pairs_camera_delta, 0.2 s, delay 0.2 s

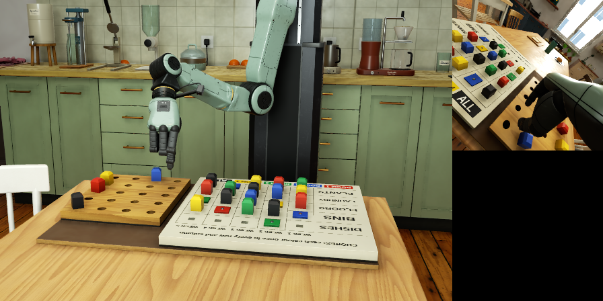R -146 25 1368, 0 97 23, 2 23 -97, 18, tips 19 31 148, 20 82 150, 8 53 90, -13 49 80. Camera 463, 1 -97 -25

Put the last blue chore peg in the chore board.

position x=-44 y=+0 z=+38 rotation rx=+0.0 ry=-2.0 rz=-0.4 grip=-1 thumb thumb_x=+0 thumb_y=-1 thumb_z=+0 index index_x=+0 index_y=-1 index_z=+0 middle middle_x=+0 middle_y=+0 middle_z=+0 ring ring_x=+0 ring_y=+0 ring_z=+0
